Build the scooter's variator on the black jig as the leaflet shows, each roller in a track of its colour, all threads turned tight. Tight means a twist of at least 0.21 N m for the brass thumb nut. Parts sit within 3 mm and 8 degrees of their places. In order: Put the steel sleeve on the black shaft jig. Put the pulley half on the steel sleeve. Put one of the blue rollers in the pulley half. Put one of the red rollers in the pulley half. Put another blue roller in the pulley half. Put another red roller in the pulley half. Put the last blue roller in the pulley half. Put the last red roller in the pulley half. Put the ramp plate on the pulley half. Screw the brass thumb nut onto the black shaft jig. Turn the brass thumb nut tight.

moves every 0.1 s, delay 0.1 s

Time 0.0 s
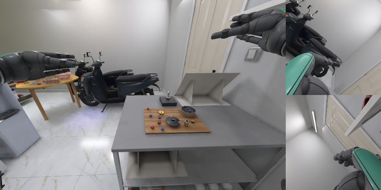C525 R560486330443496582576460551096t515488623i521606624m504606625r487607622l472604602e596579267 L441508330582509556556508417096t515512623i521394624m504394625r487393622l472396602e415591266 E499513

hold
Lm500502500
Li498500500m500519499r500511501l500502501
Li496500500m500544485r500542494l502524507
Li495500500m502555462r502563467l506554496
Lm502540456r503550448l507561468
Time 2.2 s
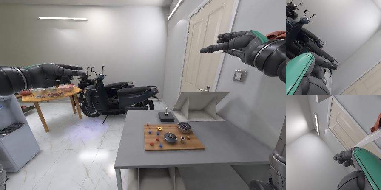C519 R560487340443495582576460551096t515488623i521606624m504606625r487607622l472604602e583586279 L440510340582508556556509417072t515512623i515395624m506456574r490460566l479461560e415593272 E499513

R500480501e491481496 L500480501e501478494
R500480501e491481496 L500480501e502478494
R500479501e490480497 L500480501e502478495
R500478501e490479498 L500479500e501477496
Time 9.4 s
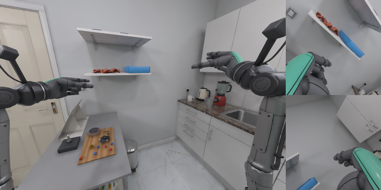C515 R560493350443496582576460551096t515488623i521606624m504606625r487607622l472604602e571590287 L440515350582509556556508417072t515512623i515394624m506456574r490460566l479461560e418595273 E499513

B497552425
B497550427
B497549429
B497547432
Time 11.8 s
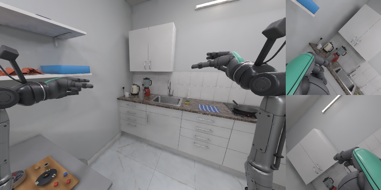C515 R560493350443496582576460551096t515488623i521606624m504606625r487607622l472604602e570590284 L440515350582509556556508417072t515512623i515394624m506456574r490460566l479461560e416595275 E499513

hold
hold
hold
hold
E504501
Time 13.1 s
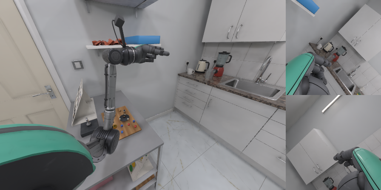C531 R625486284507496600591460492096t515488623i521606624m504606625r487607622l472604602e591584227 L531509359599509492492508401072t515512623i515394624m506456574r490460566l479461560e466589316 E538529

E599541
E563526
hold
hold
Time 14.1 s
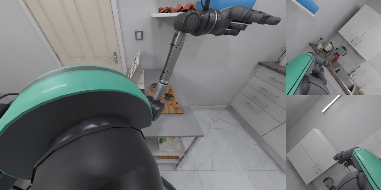C541 R638482227548496588580460454096t515488623i521606624m504606625r487607622l472604602e583580189 L585505334587509451451508413072t515512623i515394624m506456574r490460566l479461560e507585323 E563540

L492528521495493506500t500488501i500511501
L489535525494491508500t500485501i500515501
L487538527494491509500i500512500
L486538526495491509500t500490500i500512500
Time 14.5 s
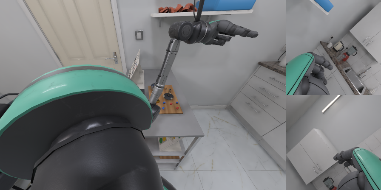C541 R638482227548496588580460454096t515488623i521606624m504606625r487607622l472604602e583580189 L582516342590513459459498409053t515500625i516407625m506456574r490460566l479461560e501589321 E563540

L484537525495491509500t500489500i500512500
L482537523495490509500t500488500i500512500
L479537522495490510500t500490500i500512500
L478537521495490510500t500491500i500505500
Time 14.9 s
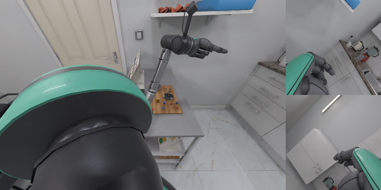C541 R638482227548496588580460455096t515488623i521606624m504606625r487607622l472604602e583580189 L575532354593522470472487405032t515487625i516422626m506456574r490460566l479461560e492595319 E563540

L476536521495490510500t500496500
L475535520495490510500t501492498i501511498m500500499r500500499l500500499
L473534519496490510500t500499500i499503500m501500500
L471533518496490510500t500492498i500507498
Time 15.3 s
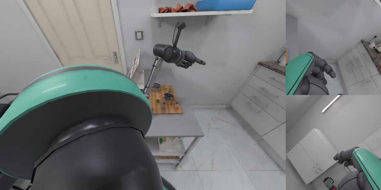C541 R638482227548496588580460454096t515488623i521606624m504606625r487607622l472604602e584580189 L565548363592534481489477403020t515478624i516430625m506457574r490460566l479461560e484599315 E563540

L469532516496490510500t501480495i502517495m500500498r500500497l500500498
L467531515497489511500t500501500i500497500m499500501r500500501l500500501
L466530514497489511500r500500501
L464528513497489511500t499512503
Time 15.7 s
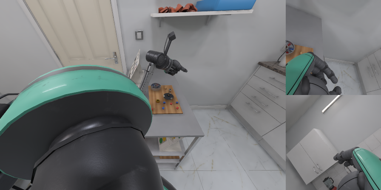C541 R638482227548496588580460454096t515488623i521606624m504606625r487607622l472604602e584580189 L552562371588546493508471405000t516464622i517443622m506457573r490460564l478461558e475602311 E563540

L463527512497489511500i499496501
L461525511498489511500
L460523510498489511500
L459520509499489512500
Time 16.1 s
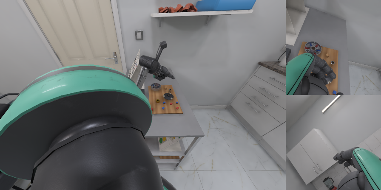C541 R638482227548496588580460454096t515488623i521606624m504606625r487607622l472604602e583580189 L536574377580559505527470409018t515476624i515430625m506457575r490460566l478461560e467603307 E563540

L457518508499489512500
L456516508499489512500e477497494
L455513506499489513500
L454510505500489513500
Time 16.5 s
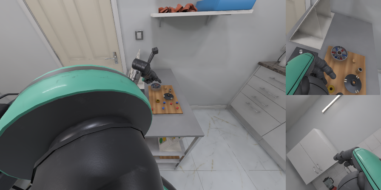C541 R638482227548496588580460454096t515488623i521606624m504606625r487607622l472604602e583580189 L517583381568572516547475415018t515477625i515430625m506457575r490460566l478461560e458603304 E563540

L454508504501488513500
L454505503501488513500
L455502502502489513500
L457499501502489513500e479493495
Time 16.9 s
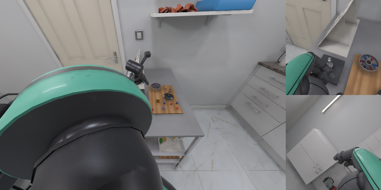C541 R638482227548496588580460454096t515488623i521606624m504606625r487607622l472604602e584580189 L497587383550582527564486424018t515477625i515430625m506457575r490460566l478461560e450602301 E563540

L464497500502491511500
L473496500502493509500
L485498500
hold
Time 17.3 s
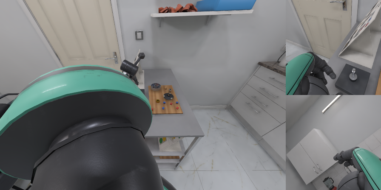C541 R638482227548496588580460454096t515488623i521606624m504606625r487607622l472604602e584580189 L481586383533588535575499433018t515477625i515430625m506457575r490460566l478461560e443599298 E563540

hold
hold
L509503503
L518507507
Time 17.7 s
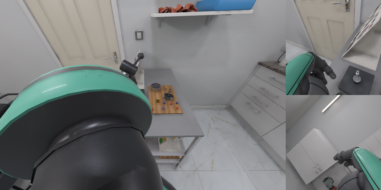C541 R638482227548496588580460454096t515488623i521606624m504606625r487607622l472604602e583580189 L480586383531588535575500434018t515477625i515430625m506457575r490460566l478461560e443599298 E563540

L530512513e509498517
L540516516e513497522
L547518518e519498524
L548519519e523498523
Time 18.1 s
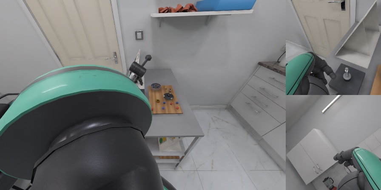C541 R638482227548496588580460454096t515488623i521606624m504606625r487607622l472604602e584580189 L492591388531588535575500434018t515477625i515430625m506457575r490460566l478461560e447598305 E563540

L548519519501500500500e526497522
L549519519e529497521
L549519518501500499500e532497519
L549519518e534497517
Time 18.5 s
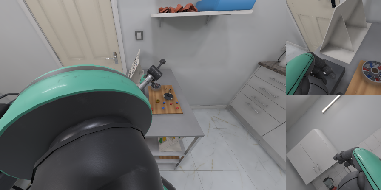C541 R638482227548496587580460454096t515488623i521606624m504606625r487607622l472604602e584580189 L512599397530588536576501435018t515477625i515430625m506457575r490460566l478461560e458597315 E563540

L549519519e536496515
L549519519e539494513
L548520519e540493510
L547522519501500499500e540491508
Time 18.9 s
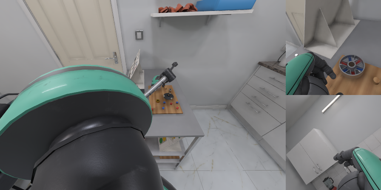C541 R638482227548496588580460454096t515488623i521606624m504606625r487607622l472604602e584579189 L533607405530588536576501435018t515477625i515430625m506457575r490460566l478461560e473595321 E563540

L542526518
L536527517
L524525513
L513519508
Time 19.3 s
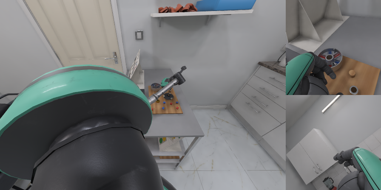C541 R638482227548496587580460454096t515488623i521606624m504606625r487607622l472604602e583580189 L550618413530588537576501435018t515477625i515430625m506457575r490460566l478461560e490591324 E563540

L506511503
hold
hold
hold
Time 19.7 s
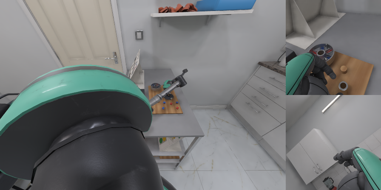C541 R638482227548496588580460454096t515488623i521606624m504606625r487607622l472604602e584580189 L554623416531588537576500435018t515477625i515430625m506457575r490460566l478461560e494589325 E563540

L503506506
L506513511
L506517510
L504518506
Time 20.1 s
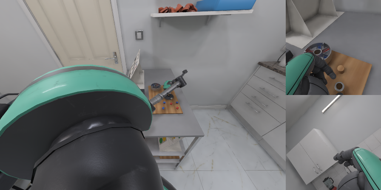C541 R638482227548496588580460454096t515488623i521606624m504606625r487607622l472604602e584580189 L555627419531588537576500435018t515477625i515430625m506457575r490460566l478461560e496588325 E563540

L501511502
L500503500
hold
hold
Lt500496500i500502500
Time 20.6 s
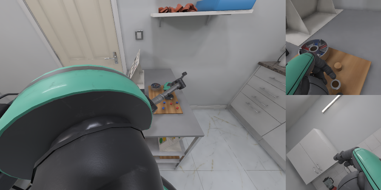C541 R638482227548496588580460454096t515488623i521606624m504606625r487607622l472604602e584580189 L556631420531588537576500435018t515477625i515430625m506457575r490460566l478461560e499587325 E563540

Lt500494500i500504500
Lt500494500i500504500
Lt500495500i500505500
Lt500495500i500505500
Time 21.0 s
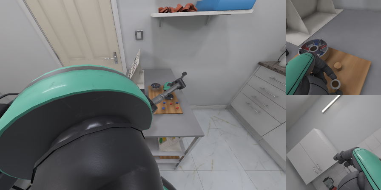C541 R638482227548496588580460454096t515488623i521606624m504606625r487607622l472604602e583580189 L556631420531588537576500435011t515471625i516434625m506457574r490460566l478461560e499587325 E563540

Lt500495500i500505500
Lt500498499i500502499
Lt500494498i500506498m500500498r500500499l501500498
Lt501489496i501510496m501500497r500500497
Lt501488497i502511497l501500497
L500498500t501488497m500500497r500500497
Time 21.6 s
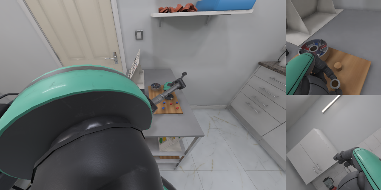C541 R638482227548496588580460454096t515488623i521606624m504606625r487607622l472604602e584580189 L556631420531588537576500435007t515469624i515437625m506457573r490460565l479461559e499587325 E563540

L500490500t501489497m500500497r500500497l501500497
L500479500i501511497m500500497r500500497
L498465500m500500497r500500497l500500498
L494455499m500500497r500499497l500500498
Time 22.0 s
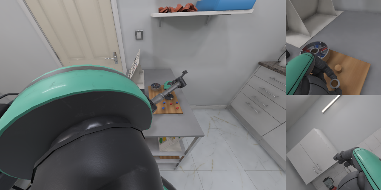C541 R638482227548496588580460454096t515488623i521606624m504606625r487607622l472604602e583580189 L556627420531587537576500435006t515468624i516436625m507456569r490460561l479461555e498586326 E563540

L484452498
L473455496m500500497r500499498l500499498e474502507
L462462494
L454469493
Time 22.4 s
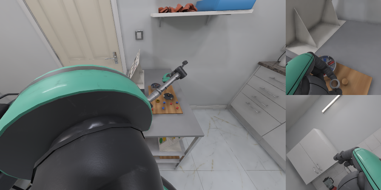C541 R638482227548496588580460454096t515488623i521606624m504606625r487607622l472604602e583580189 L550608418531587537576500435006t515468624i515436625m507456566r490459558l479460553e492587328 E563540

L450475493m500499498r500499499l500499499
L448478493500500500500
L447483492
L445489491r499499499l500499499
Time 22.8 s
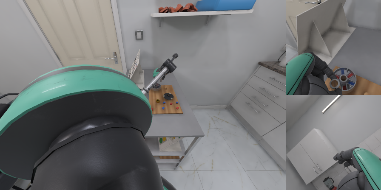C541 R638482227548496588580460455096t515488623i521606624m504606625r487607622l472604602e584580189 L530596415532587537576500435007t515468624i515436625m507456563r490459557l478459552e476590327 E563540

L444497491
L444504491e463509479
L445512491499499500500e465509474
L446517492e469510471
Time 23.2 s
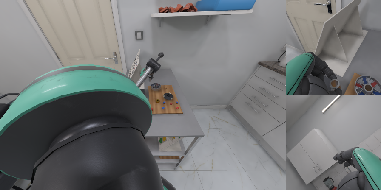C541 R638482227548496588580460455096t515488623i521606624m504606625r487607622l472604602e584580189 L507594411532587537576500435007t515468624i515436625m507455563r490458556l478458551e460594320 E563540

L449518492e473509469
L454517492e477507470
L464512494e483504477
L476509496
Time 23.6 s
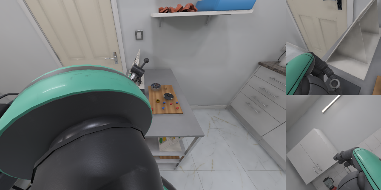C541 R638482227548496588580460455096t515488623i521606624m504606625r487607622l472604602e584580189 L486602408532587537576500435007t515468624i515436625m507455563r490458556l478458551e448598308 E563540

L488505498
hold
hold
hold
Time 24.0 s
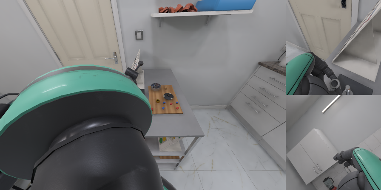C541 R638482227548496588580460454096t515488623i521606624m504606625r487607622l472604602e584580189 L479604407532587537576500435007t515468624i515436625m507455563r490458556l478458551e445598303 E563540

L507499506499500502500
L513500513499500503500
L514504514499500502500
L511509510499500502500
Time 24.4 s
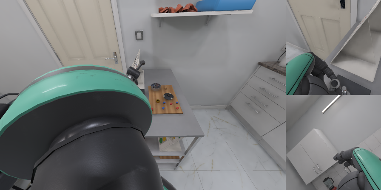C541 R638482227548496588580460454096t515488623i521606624m504606625r487607622l472604602e584580189 L482604410530588536576501435007t515468624i515436625m507455563r490458556l478458551e447597307 E563540

L506512505
L502515501
L499519499e498503493
L500522499e497503493
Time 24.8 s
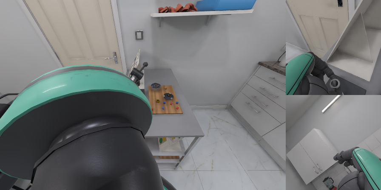C541 R638482227548496588580460454096t515488623i521606624m504606625r487607622l472604602e583580189 L485609412528589535576502435007t515468624i515436625m507455563r490458556l478458551e449597309 E563540

L500522500e499503493
L500519500e500503494
L500511500
hold
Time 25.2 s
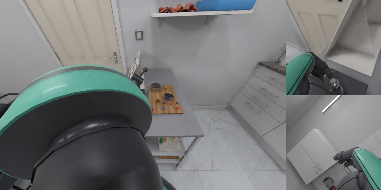C541 R638482227548496588580460454096t515488623i521606624m504606625r487607622l472604602e584579189 L485618412528589535576502435007t515468624i515436625m507455563r490458556l478458551e448599306 E563540

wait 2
Lt501492498i501509498r500499500
Lt500497499i500503499r500499500
Lt500501500i500499500r500501500
Lt500501500i500499500r500501500
Lt500502500i500498500
Lt500502500i500498500
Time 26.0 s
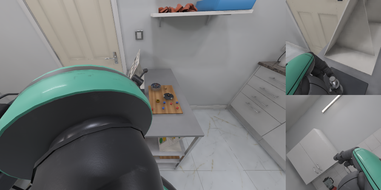C541 R638482227548496588580460454096t515488623i521606624m504606625r487607622l472604602e584579189 L484619412528589535576502435010t514469624i515434626m507455563r490458556l478458551e448599306 E563540

Lt500507500i500495500m500500502r500500501l500501501
Lt500510500i500492500m500501506r500502503
Lt501508500i500494500r500501506l501502505
Lm500500506r500501504l501501503
Lm500500506r500500503l501501506
